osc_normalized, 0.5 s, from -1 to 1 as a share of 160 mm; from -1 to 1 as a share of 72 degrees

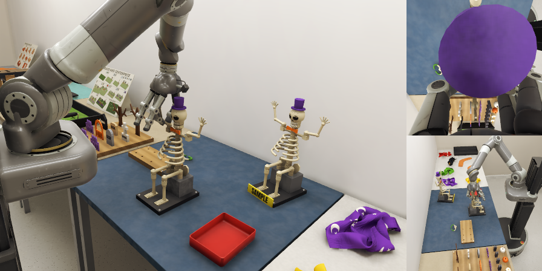R 482 184 278, -4 4 -100, -99 -15 4, 4, tips 0 -15 175, 30 99 175, 0 12 177, -30 99 175. Base. Camera -13 -755 636, 54 76 -37, 82 -56 5

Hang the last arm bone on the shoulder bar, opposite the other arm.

[-0.001, -0.003, -0.002, 0.000, 0.000, 0.000, 0.86, 0.000, -0.100, 0.033, 0.000, 0.000, 0.000, 0.000, 0.139, 0.055, 0.000, 0.000, 0.000, 0.000, 0.000, 0.000]
